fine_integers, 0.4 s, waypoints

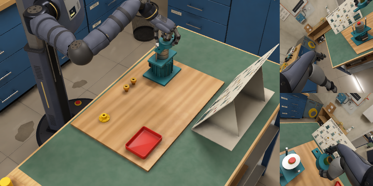R 602 -128 288, 0 0 -100, 100 9 0, 52, tips 15 13 125, 24 80 126, 6 80 126, -10 42 56, -22 41 51. L 392 327 331, 0 0 -100, -99 17 0, 96, tips 15 12 123, 21 -106 124, 4 -106 125, -13 -107 122, -28 -104 102. Base. Camera 908 -1399 1261, -23 68 -70, 96 29 -3
60170,-12832,28779,-21183,-23199,36,5191,1543,1310,12463,2390,8002,12572,643,8000,12560,-957,4160,5644,-2180,4120,5140,39227,32723,33110,20216,-24029,-59,9600,1507,1200,12309,2108,-10566,12423,400,-10619,12530,-1253,-10691,12154,-2812,-10437,10222,0,0,0

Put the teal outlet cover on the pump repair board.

62886,-19746,22698,-21205,-23207,21,3714,1638,3634,12126,2263,6826,12442,630,6820,12308,-1058,4249,5554,-2177,4209,5050,39208,32817,33092,20221,-24020,-61,9600,1507,1199,12309,2108,-10564,12424,400,-10618,12530,-1253,-10691,12154,-2812,-10437,10222,-2,4,-1
